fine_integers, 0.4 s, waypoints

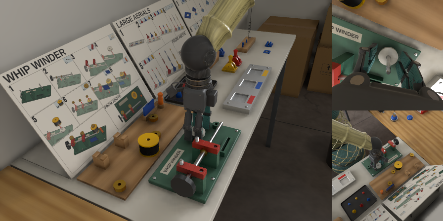R 765 23 36, 0 1 -100, 0 -100 -1, 60. Camera 557 653 537, 36 -75 -55, -91 -40 -5
76537,2310,3575,-31340,3,-22,5963

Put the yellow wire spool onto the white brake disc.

77610,3383,9267,-31339,-4,-612,7367
